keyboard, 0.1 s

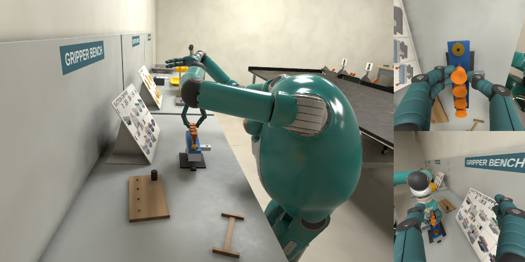R -68 157 1318, -41 13 -90, -91 -3 41, 126, tips 0 -75 146, 12 74 147, -12 74 147. L 2 381 1107, -2 100 -4, 100 2 -2, 19, tips 0 20 145, 12 -16 146, -12 -17 147. Base. Camera 536, 2 35 94, 100 -5 0

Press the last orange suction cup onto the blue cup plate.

L> f1 x15
